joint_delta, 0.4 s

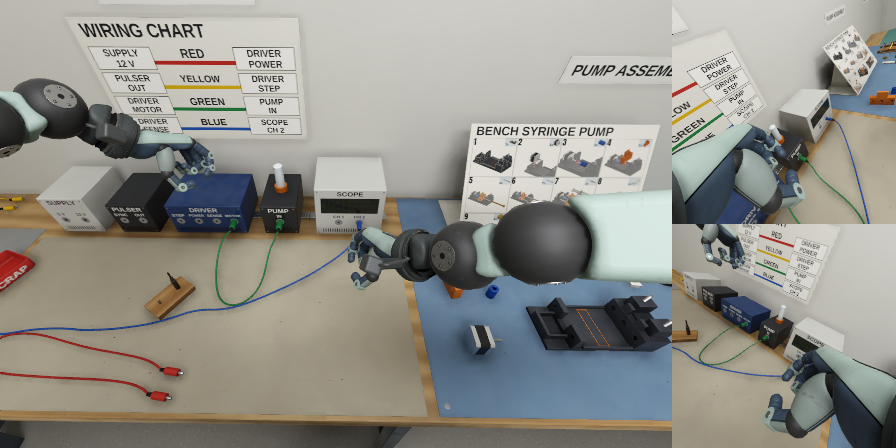R joints 147 35 55 136 35 8 15, 408 -24 188, -6 50 -87, 99 11 0, 12, tips 14 22 90, 15 57 92, 5 37 62, -9 33 55. L joints 155 30 1 86 -22 -48 -15, 541 233 260, -18 -40 -90, -90 43 -1, 11, tips 14 -23 91, 14 -56 92, 6 -37 62, -8 -34 55. Torso joints 636. Base. Head 0 45. Camera 134 1 569, 70 0 -71, 0 -100 0

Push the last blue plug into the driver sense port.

R500499500499500500501501t500500501i500501500m500500500r500500500 L500501500499500500500501t500500499i500500500m500500500r500500500 B497617499
